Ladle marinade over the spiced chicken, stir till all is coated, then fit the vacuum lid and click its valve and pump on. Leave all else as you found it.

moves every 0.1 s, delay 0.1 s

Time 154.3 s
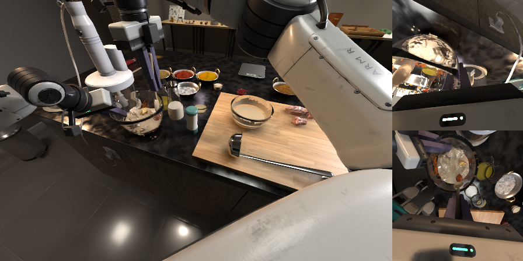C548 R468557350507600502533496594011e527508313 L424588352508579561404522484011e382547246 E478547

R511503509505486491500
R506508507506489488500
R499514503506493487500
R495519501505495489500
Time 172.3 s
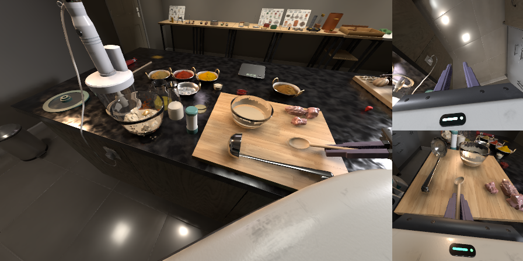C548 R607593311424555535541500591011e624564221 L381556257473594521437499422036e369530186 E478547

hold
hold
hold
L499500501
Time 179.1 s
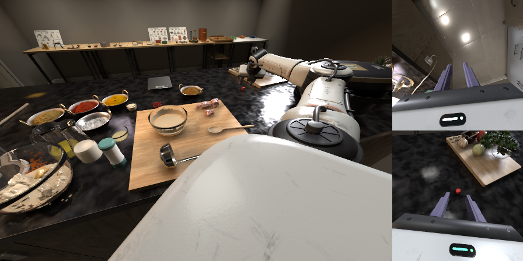C543 R579586456516570570598500478051e585536336 L386557182466594501495499400036e419532117 E442542

R501504504
R503507508501500500500
R503511514
R505515518502501499500
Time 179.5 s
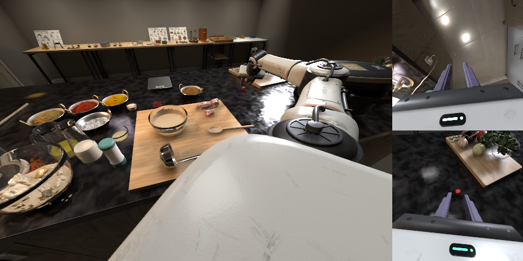C543 R579588459516570570598500478039e582537338 L386557182466594501495499400036e418532117 E442542

R505516519502501499500
R505515519502500500500
R505513516502500500500
R504511512
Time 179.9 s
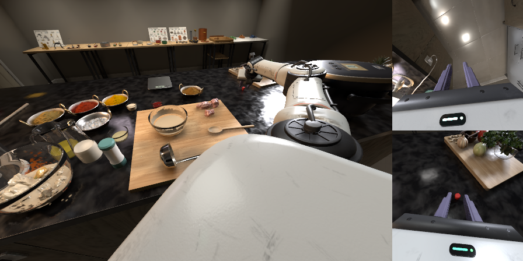C543 R582595467516568572597500477039e572540345 L386557182466594501495499400036e419532117 E442542

R502507509
R501504506
R501502503
hold
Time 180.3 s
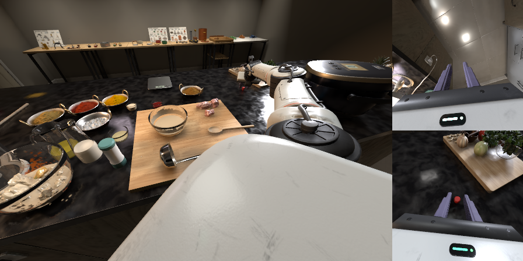C543 R582598470517567572597500477039e567542347 L386557182466594501495499400036e419532117 E442542

hold
R500500500500500500462
hold
hold
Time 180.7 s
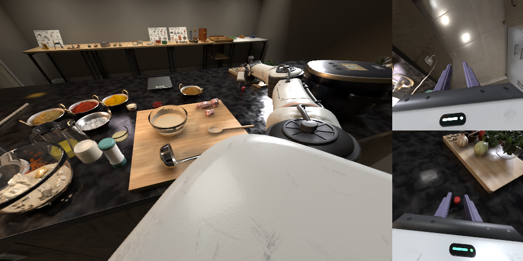C543 R583598470517567572597500477039e567542347 L386557182466594501495499400036e419532117 E442542

hold
hold
hold
hold
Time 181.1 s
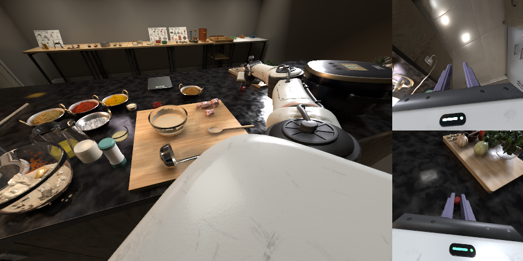C543 R583598470517567572597500477018e567542347 L386557182466594501495499400036e418532117 E442542

hold
hold
hold
hold
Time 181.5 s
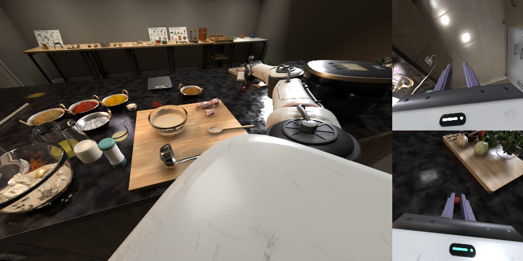C543 R583598470517567572597500477018e567542347 L386557182466594501495499400036e418532117 E442542

hold
R500496498
R499489496
R499480493
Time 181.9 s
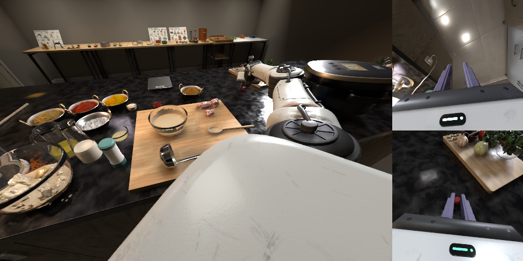C543 R582596469517567572597500477018e569541346 L386557182466594501495499400036e418532117 E442542

R497473491
R493470487501499500500
R489471484501498499500
R481475479500496500500
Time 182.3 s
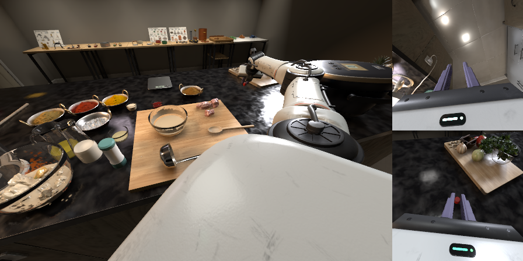C543 R580585465516567573598500478018e579538340 L386557182466594501495499400036e418532117 E442542

R473480473500493500500e526499482
R465485468500491500500e525501480
R460488465499490500500
R458490464499489500500
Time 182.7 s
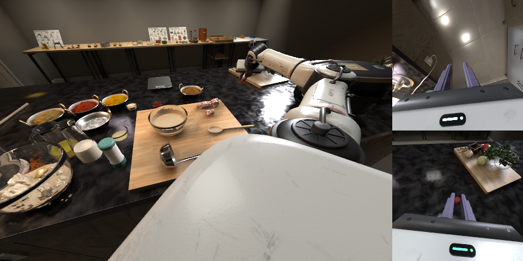C543 R568576453509566575599499488018e590537332 L386557182466594501495499400036e418532117 E442542

R457491463499489501500
R457490463499489501500
R457490463499489500500e508502491
R456491463499489500500
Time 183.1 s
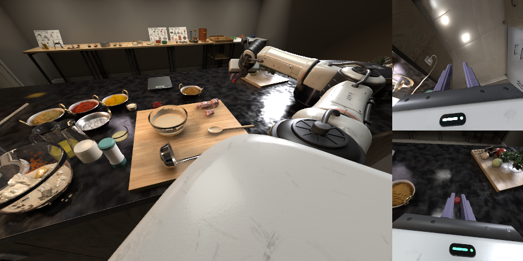C543 R550571437498566575600499504018e595537325 L386557182466594501495499400036e418532117 E442542

R456490463499489501500
R457490463498489501500
R457491463498489500500
R457491463499488500500e499504502
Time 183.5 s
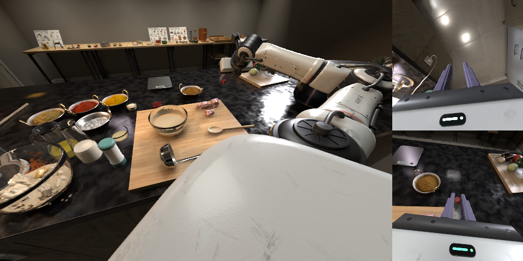C543 R531566421486566574598500519018e597536323 L386557182466594501495499400036e418532117 E442542

R456490462499488500500
R457490462499489500500
R457491462499489500500
R457490461499489500500
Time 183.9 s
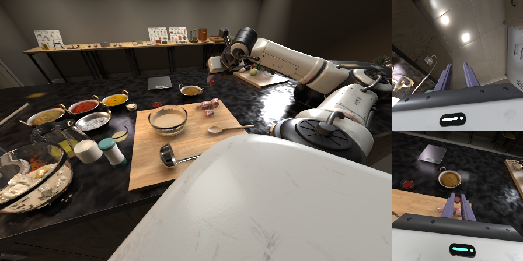C543 R513562404474566570594499535018e595537326 L386557182466594501495499400036e418532117 E442542

R459490461500488500500
R460491460500488501500
R460492459499488501500e484502516
R461493458499488500500e480503519
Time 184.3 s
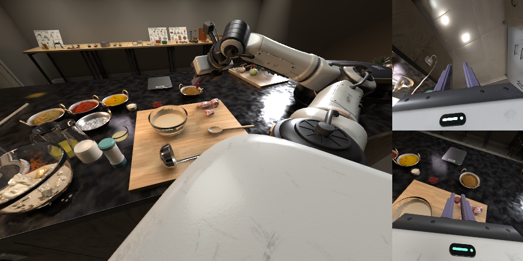C543 R492557384461566564585500553018e589537332 L386557182466594501495499400036e418532117 E442542

R462493458500487500500
R462493457500487500500
R463494456499487500500
R464495456499486500500
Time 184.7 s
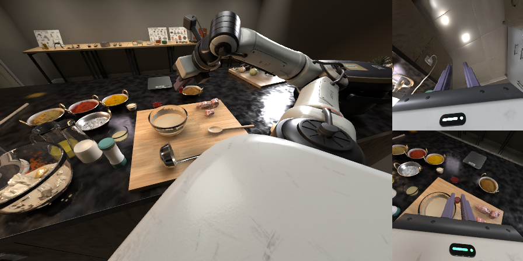C543 R476554365450567555573499568018e579537341 L386557182466594501495499400036e418532117 E442542

R465496455500486500500
R466496453500486500500
R466497452500486500500
R466497452500486500500e460495516
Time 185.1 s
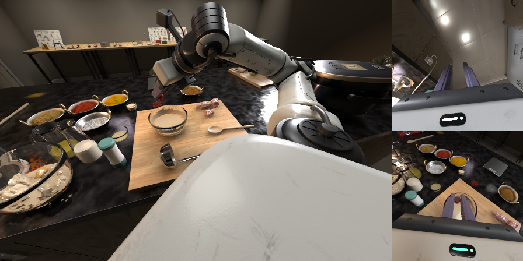C543 R463552347441567545560499580018e563536349 L386557182466594501495499400036e418532117 E442542

R467497452499485500500e458493512
R467496452499485501500e457493509
R468497452500486501500e455493507
R468497452500486500500
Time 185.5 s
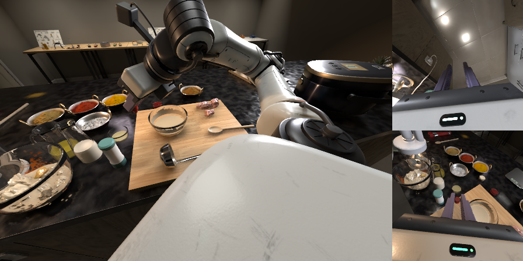C543 R448551326432567531541500591018e543532353 L386557182465594501495499400036e418532117 E442542

R468497452500485500500
R469497453499485500500
R472497457499487501500
R479498468500490501500
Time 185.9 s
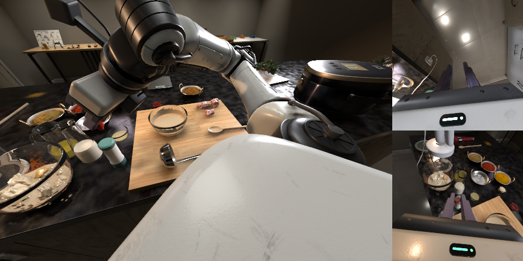C543 R433549304427567514519500598018e522530352 L386557182466594501495499400036e418532117 E442542

R487499479500494501500
R494499490
R499500498500499500500
hold
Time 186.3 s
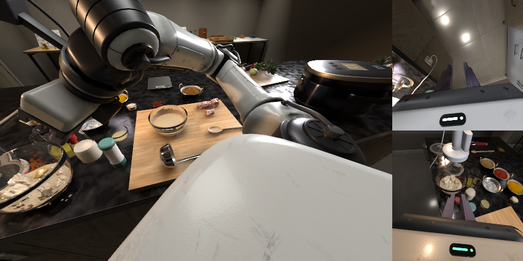C543 R430549298426566510514500599018e517529351 L386557182466594501495499400036e418532117 E442542

hold
R500500500 E501500
E514500
E539501
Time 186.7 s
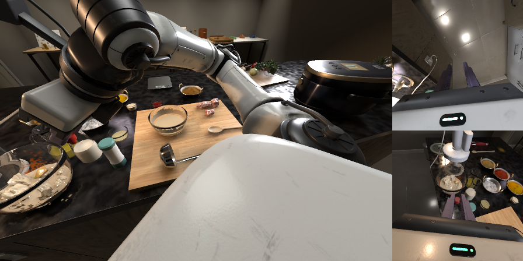C543 R430549298426567510513499599018e517530351 L386557183466594501494499400036e418532118 E442542

E571502
E602502
E627503
E645503
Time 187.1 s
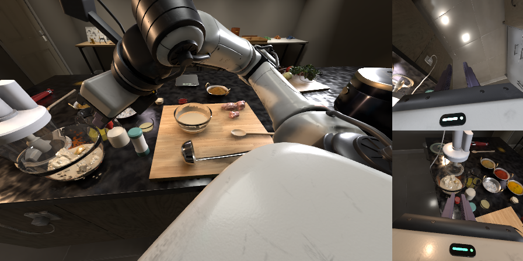C543 R462549319436567538550499586018e563529335 L377557229469594514457499410036e382532157 E465543

E653504
E651504
E638504
E616503
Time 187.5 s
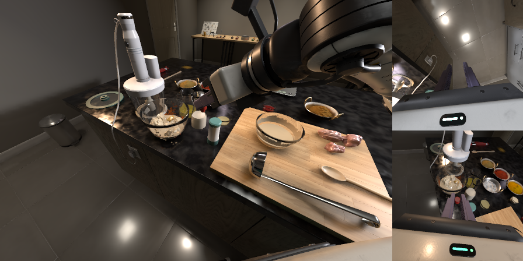C544 R518549325467567567589499545018e611529282 L398557296482594529414499448036e362532233 E498543

E586502
E552501
hold
hold
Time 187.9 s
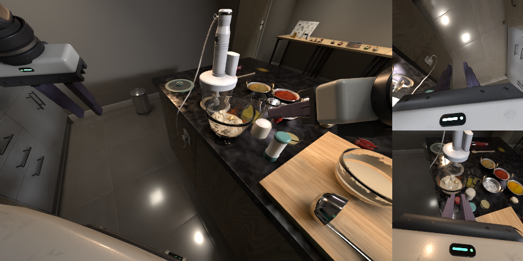C544 R552548311493567574600499509018e623529238 L429556328493594534401499483036e373531282 E519544

hold
hold
hold
hold
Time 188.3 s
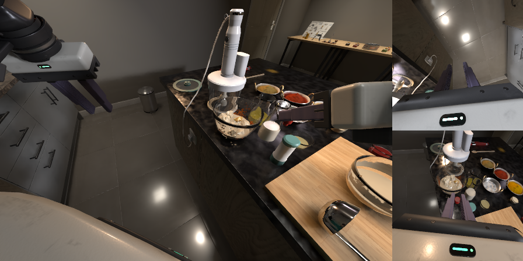C544 R552548311494567574600499508018e623529237 L430556328494594534401499484036e373531283 E520544

hold
B500500505
B500500514
B500500525
